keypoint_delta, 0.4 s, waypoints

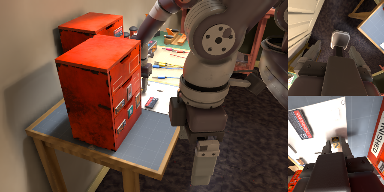R -22 564 897, -1 100 0, -93 -1 38, 35. L 86 320 289, 0 100 0, -6 0 100, 94. Base. Camera 591, 0 56 83, 100 1 0

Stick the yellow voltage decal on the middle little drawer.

R500500502481501505520501489 L500500500500500500500500500
